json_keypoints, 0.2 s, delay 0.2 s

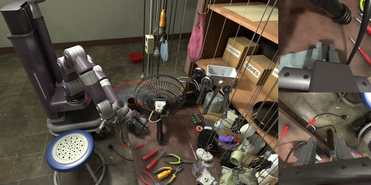R 271 -454 103, 13 12 -98, -87 50 -5, 44. L 461 -415 32, 67 -39 -63, -50 -86 -1, 17. Camera 280 -1108 915, 16 75 -64, 98 -20 0
{"right": {"points": [255.4, -468.5, 221.4, 298.7, -469.7, 105.0, 243.2, -437.7, 101.7]}, "left": {"points": [379.8, -368.0, 107.2, 451.4, -430.7, 31.9, 470.0, -399.0, 32.1]}}

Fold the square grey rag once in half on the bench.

{"right": {"points": [255.1, -468.5, 221.4, 298.4, -469.6, 105.0, 242.9, -437.6, 101.8]}, "left": {"points": [382.7, -370.1, 104.6, 454.4, -433.4, 29.9, 473.1, -401.7, 30.0]}}
